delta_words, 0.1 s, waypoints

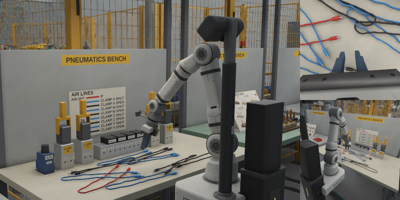R -28 513 1876, -29 95 14, 40 -1 92, 24. Base. Camera 633, 0 15 99, 100 0 0

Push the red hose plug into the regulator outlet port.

R left 33 down 9 near 1 tipaway 1 cw 18 tipleft 2 B499500500
